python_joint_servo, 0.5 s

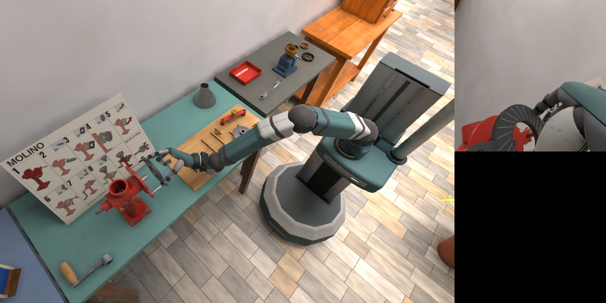R joints 33 61 72 -61 54, 768 -425 164, 99 -7 -9, 0 -78 63, 60, tips 14 -4 124, 14 97 125, 6 45 63. Torso joints 472. Base. Camera 943 3 944, -44 -34 -83, -70 71 9
arm.servo_j([0.584, 1.069, 1.256, -1.061, 0.949])
arm.gripper.move(0.060)
arm.move_thumb(0.014, -0.004, 0.124)
arm.move_index(0.014, 0.097, 0.125)
arm.move_middle(0.006, 0.045, 0.063)
torso.move(0.472)
base.move(0.000, 0.000, 0.000)

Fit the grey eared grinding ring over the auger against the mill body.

arm.servo_j([0.566, 1.157, 1.093, -1.017, 0.966])
arm.gripper.move(0.045)
arm.move_thumb(0.016, 0.015, 0.126)
arm.move_index(0.016, 0.079, 0.127)
arm.move_middle(0.007, 0.045, 0.063)
